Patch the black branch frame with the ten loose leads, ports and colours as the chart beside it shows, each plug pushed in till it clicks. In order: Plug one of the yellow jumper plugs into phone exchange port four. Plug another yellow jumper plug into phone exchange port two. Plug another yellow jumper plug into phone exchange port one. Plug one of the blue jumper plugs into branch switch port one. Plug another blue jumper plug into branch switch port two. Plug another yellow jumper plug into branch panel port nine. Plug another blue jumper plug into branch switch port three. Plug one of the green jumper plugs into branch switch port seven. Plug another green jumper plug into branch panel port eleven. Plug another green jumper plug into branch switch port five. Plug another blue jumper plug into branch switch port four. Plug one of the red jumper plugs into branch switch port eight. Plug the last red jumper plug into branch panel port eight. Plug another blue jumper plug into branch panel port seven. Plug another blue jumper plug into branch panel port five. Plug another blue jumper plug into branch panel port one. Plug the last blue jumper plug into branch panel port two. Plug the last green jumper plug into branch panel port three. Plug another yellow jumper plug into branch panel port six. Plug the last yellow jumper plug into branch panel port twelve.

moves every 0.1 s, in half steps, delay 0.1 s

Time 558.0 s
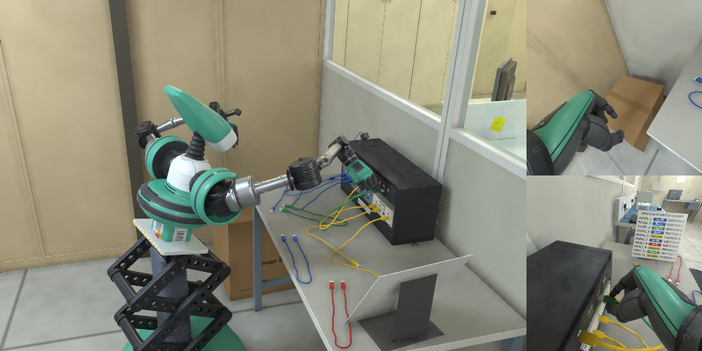C524 R611705680555583509523496403003t515534624i516558626m507545562r490543556l478542551e538667625 L468705796520598494474500403014t515473624i515432626m506457574r490460566l479461559e371687779

R509498501
Rt502512496i502488495
Rt503514495i503485494
Rt503517494i503483493
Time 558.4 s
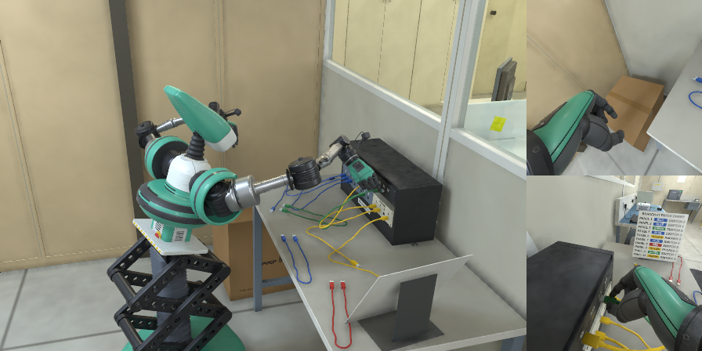C524 R612705680555583509523496403002t514534624i516558625m507545562r490543556l478542551e538667626 L468705796520598494474500403014t515473624i515432626m506457574r490460566l479461559e371687779

Rt503519493i503481492
R504502501t504524491i505476489
R509504504503504500500t505529487i506470485
R517508507504508501500t505530486
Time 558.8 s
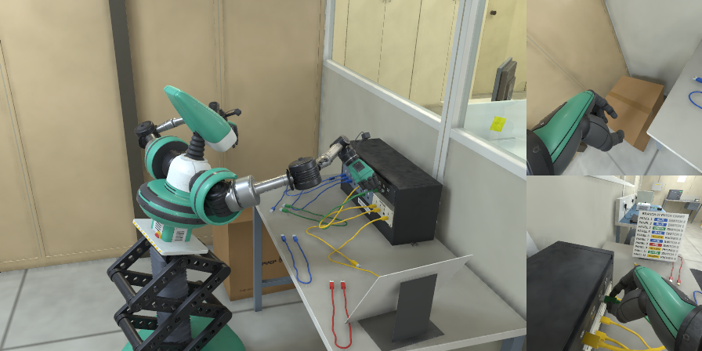C524 R612705680555583509523496403002t514535624i516558625m507545562r490543556l478542551e538667626 L468705796520598494474500403014t515473624i515432626m506457574r490460566l479461559e371687779

R523508509506510502500i506469484
R525504510507510500500t506529487
R525504510507510500500
R526506511506508499500
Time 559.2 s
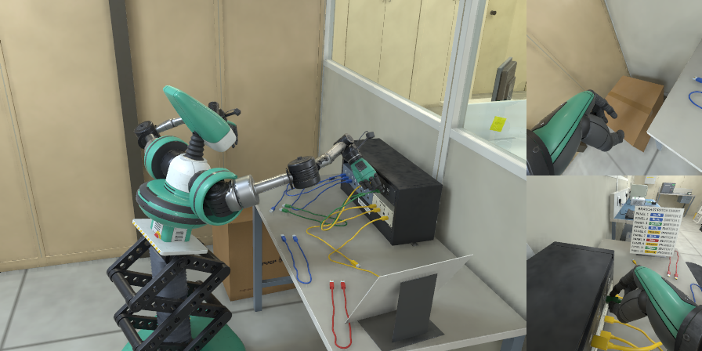C524 R614705681555583509515500401000t510537623i516559626m507545562r490543556l478542551e538668631 L467705795521598494474500403014t515473624i515432626m506457574r490460566l479461559e371687779

R525508510506506499500t509527488
R520508509
R517506507
hold
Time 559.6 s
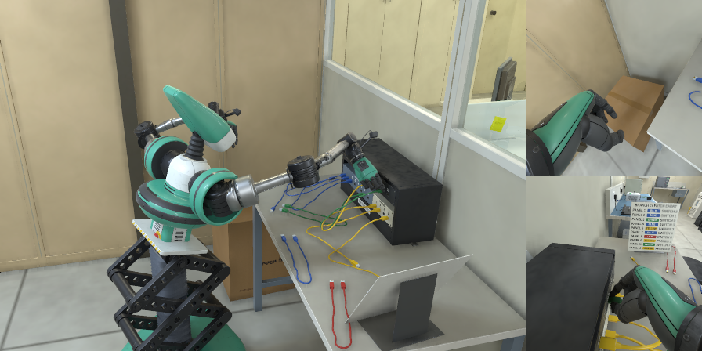C524 R616705681555583508511503401000t506539622i516559626m507545562r490543556l478542551e538669635 L467705795521598494474500403014t515473624i515432626m506457574r490460566l479461559e371687779

hold
R507508505t506514496i503482494
R499508502t501500500i500499500
R499508502t500499500i500501500
R500506503500500500500t500498500
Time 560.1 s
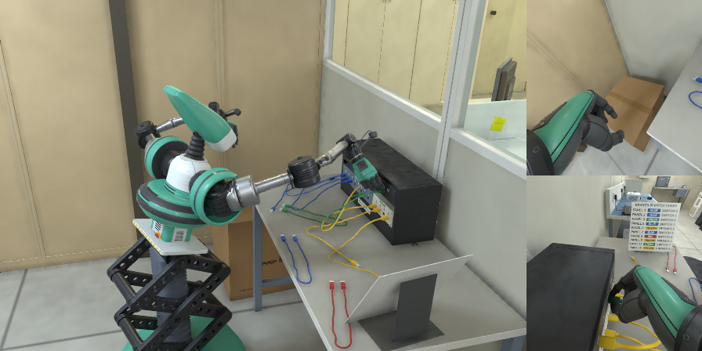C524 R616706681555583509511503401001t506538622i516561627m507545562r490543556l478542551e538669634 L468705796520598494474500403014t515473624i515432626m506457574r490460566l479461559e371687779

Rt500498500i500501499
Rt500497500i500501499
Rt503495501i499503499m500499504r500500503l500500502
Rt506494502r500499504l500499503
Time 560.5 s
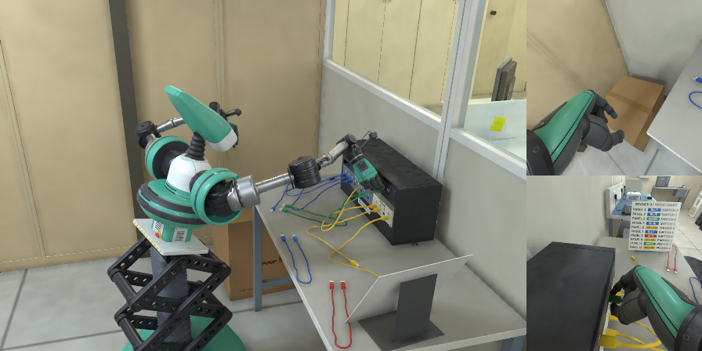C524 R616706682555583509511503401005t506535622i516564626m507545562r490543556l478542551e538669634 L468705796520598494474500403014t515473624i515432626m506457574r490460566l479461559e371687779

Rt506495502m500499508r500497505l501497504
Rt505496501m499500505r500498505l501498505
Rr500500504l500500503
Rt504497501m500500502r500501504l500500503
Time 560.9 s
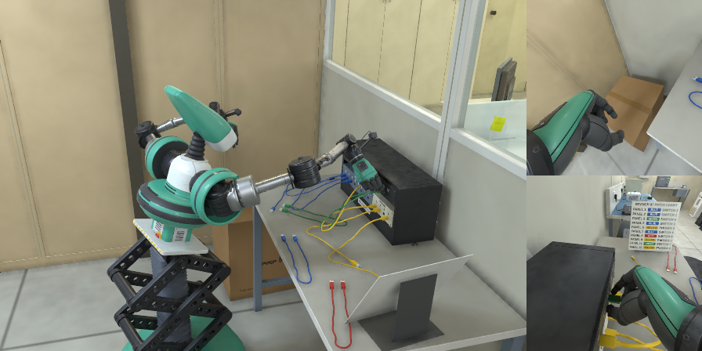C524 R616706682555583509511503401011t512529624i515566625m506544570r490540563l479539557e538669634 L468705796520598494474500403014t515473624i515432626m506457574r490460566l479461559e371687779

Rm500500502r500500502
Rt505497501m500500502r500500502l500500502
Rm500500502r500499501l501500502
R500498500t506497501m500500502
R497492500m500500502
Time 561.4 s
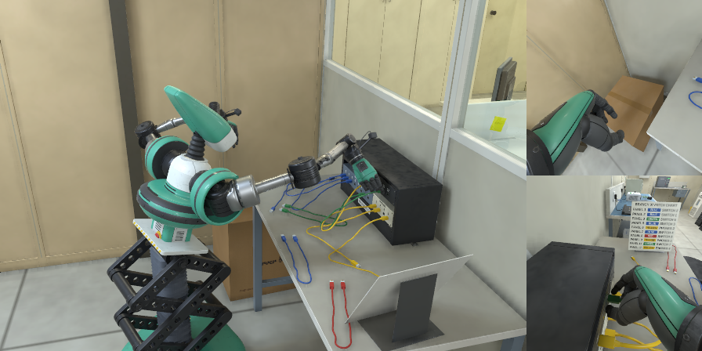C524 R616706682555583509511503401011t513529624i515566625m506543572r490540566l479539559e538669633 L468705796520598494474500403014t515473624i515432626m506457574r490460566l479461559e371687779

R493484500t506497501
R481472499500498500500
R470460501500494500500
R455452505500484500500t499501500
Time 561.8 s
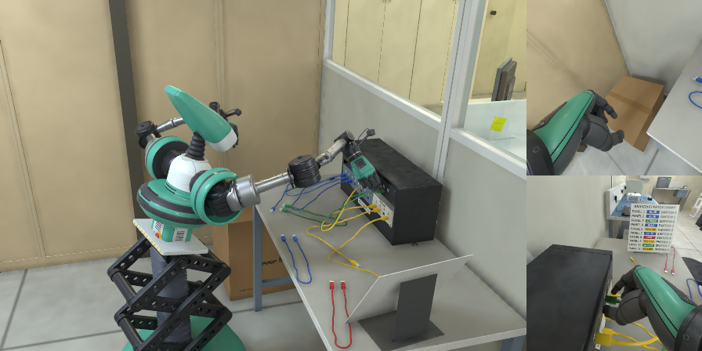C524 R613702682555583509512503401014t518526625i515566625m506543574r490540566l479539560e538667632 L468705796520598494474500403014t515473624i515432626m506457574r490460566l479461559e371687779

R444448514500472500500t497500499i500501500e491466454
R434452524500460500500e488466445
R430456534499450502500
R427458537500444500500t499500500
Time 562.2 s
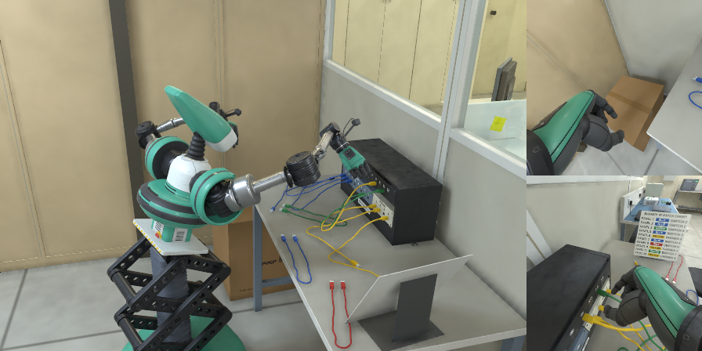C524 R601692686552582521534503406014t516526624i515567625m506544574r490540566l479539560e536661623 L468705796520598494474500403014t515473624i515432626m506457574r490460566l479461559e371687779

R426458539500442500500
R428458540500440500500
R428460540498440499500
R431470539498440499500
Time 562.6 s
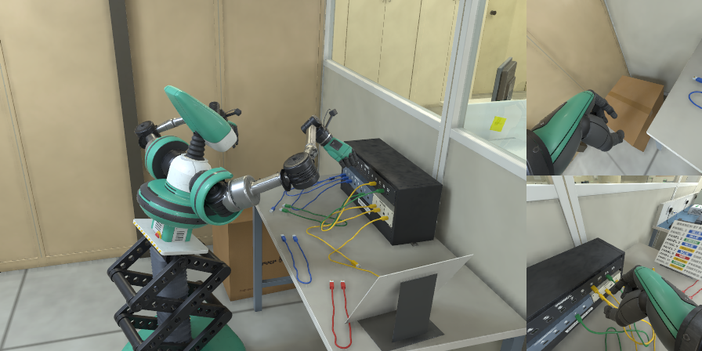C524 R585684695540582541570502428014t515526624i515567625m506544574r490540566l479539560e534658612 L468705796520598494474500403014t515473624i515432626m506457574r490460566l479461559e371687779

R433484539500440500500
R442508537500440500500
R449532535500440500500
R454556534502440501500
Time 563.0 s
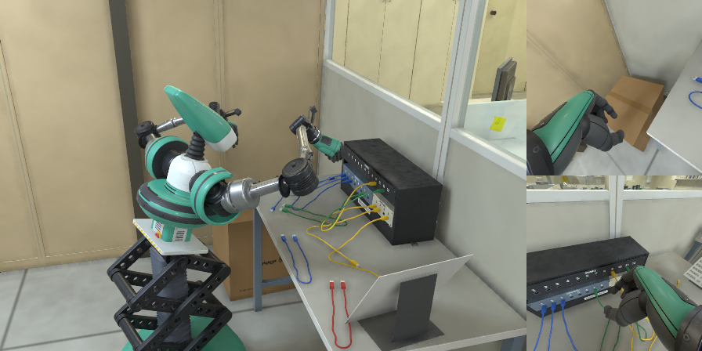C524 R571682703521582553593500464014t515526624i515567625m506544574r490540566l479539560e533660604 L468705796520598494474500403014t515473624i515432626m506457574r490460566l479461559e371687778

R458570532503440500500e500540458
R458580532503440500500
R458580532501440498500
R460580533500442500500
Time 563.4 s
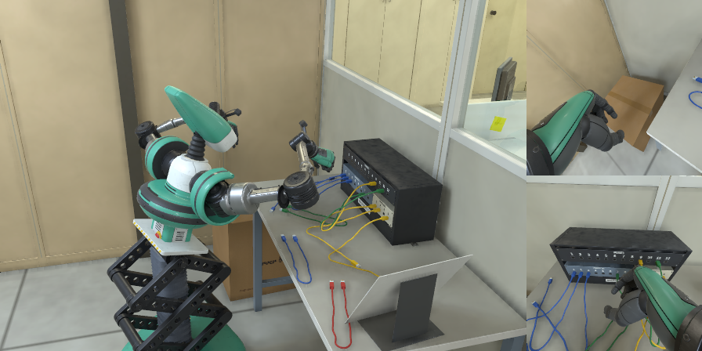C524 R561696710498582557600499506014t515526624i515567625m506544574r490540566l479539560e533668596 L468705796520598494474500403014t515473624i515432626m506457574r490460566l479461559e371687779

R460582533502442501500
R460582533503440500500
R460582533503440500500
R460582533502440501500e512520521
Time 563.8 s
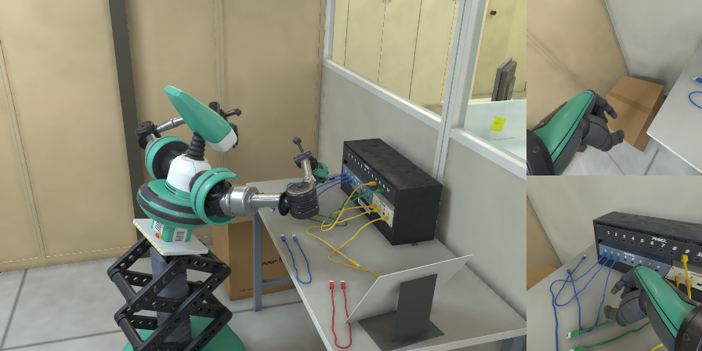C524 R552713717475582552588497547014t515526624i515567625m506544574r490540566l479539560e535676594 L468705796520598494474500403014t515473624i515432626m506457574r490460566l479461559e371687779

R460582536502442501500e517524532
R461578534503448500500e518528537
R463580532502458501500e518538540
R469562527502470501500e513526536
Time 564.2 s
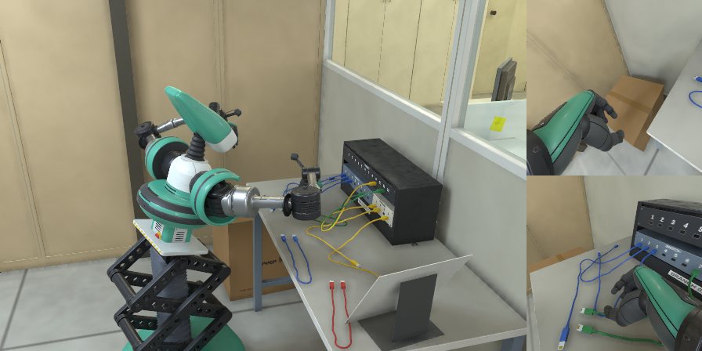C524 R542729724457582539564497577014t515526624i515567625m506544574r490540566l479539560e538681600 L468705796520598494474500403014t515473624i515432626m506457574r490460566l479461559e371687779

R473554520502480501500
R481534513
R489520509500498500500
R493510503
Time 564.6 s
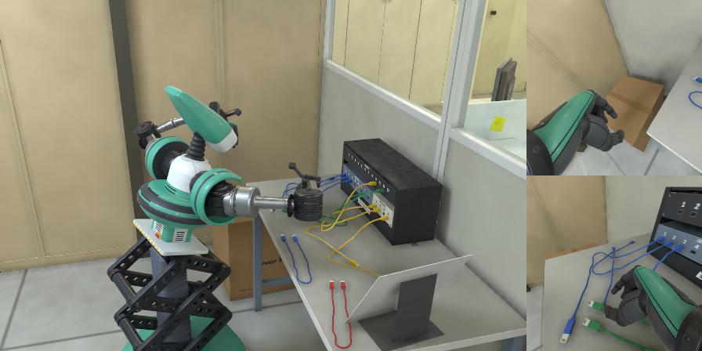C524 R537738728452581534554496584014t515526624i515567625m506544574r490540566l479539560e540686606 L468705796520598494474500403014t515473624i515432626m506457574r490460566l479461559e371687779

R497504500
hold
hold
R495506504
R487514508
